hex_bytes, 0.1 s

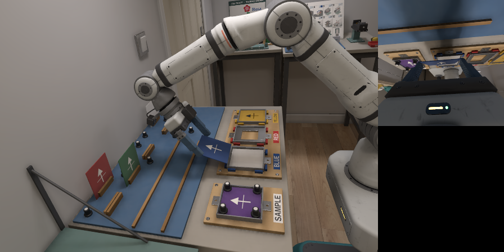R -16 415 643, 56 81 -16, 26 1 97, 95. Base. Camera 506, -7 48 87, 99 13 0

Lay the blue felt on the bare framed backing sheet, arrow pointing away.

7D186B8717FD76280727E800800800
